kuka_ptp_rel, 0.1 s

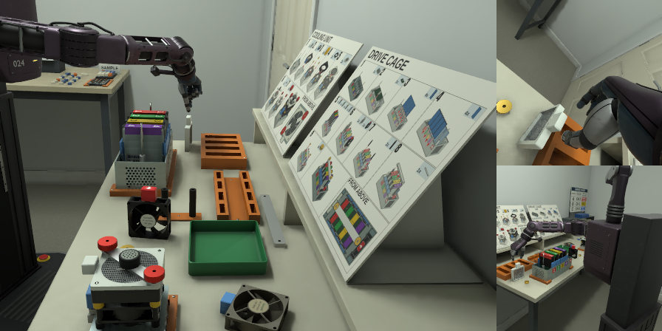R joints 85 -4 -91 54 110 -56 -58, 530 193 136, 17 4 -98, -25 97 0, 25, tips 12 13 104, 12 66 105, 6 37 62, -8 34 55, -18 33 50. Torso joints 649. Base. Camera 994 -1005 458, -20 91 -37, 97 24 6

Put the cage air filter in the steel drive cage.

PTP_REL {A1 -0.41, A2 -0.07, A3 -0.12, A4 -0.11, A5 -0.17, A6 0.28, A7 -0.16}
GRIP(25.3)
